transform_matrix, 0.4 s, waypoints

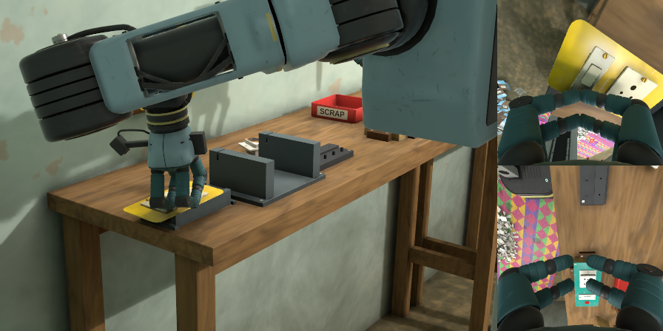R 394 -432 144, 0 0 -100, 100 0 0, 14, tips 19 -15 109, 19 15 109, -19 15 109, -19 -15 110. L 403 138 26, -9 -11 -99, 46 -89 5, 0, tips 19 6 108, 19 -6 108, -19 -5 108, -19 5 107. Base. Camera -313 898 434, 59 -75 -31, -79 -62 0
right matrix: -0.001 1.000 0.001 0.394 1.000 0.001 -0.004 -0.432 -0.004 0.001 -1.000 0.144; gripper: 0.014; thumb: 0.019 -0.015 0.109; index: 0.019 0.015 0.109; middle: -0.019 0.015 0.109; ring: -0.019 -0.015 0.110
left matrix: 0.886 0.456 -0.086 0.403 0.447 -0.889 -0.105 0.138 -0.125 0.055 -0.991 0.026; gripper: 0.000; thumb: 0.019 0.006 0.108; index: 0.019 -0.006 0.108; middle: -0.019 -0.005 0.108; ring: -0.019 0.005 0.107
base: 0.000 0.000 0.000

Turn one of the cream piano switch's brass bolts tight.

right matrix: -0.001 1.000 0.002 0.394 1.000 0.001 -0.003 -0.432 -0.003 0.002 -1.000 0.144; gripper: 0.013; middle: -0.019 0.016 0.109
left matrix: 0.966 -0.234 -0.107 0.400 -0.237 -0.971 -0.017 0.148 -0.100 0.042 -0.994 0.024; thumb: 0.019 -0.005 0.099; index: 0.019 0.010 0.093; middle: -0.019 0.010 0.093; ring: -0.019 -0.010 0.093
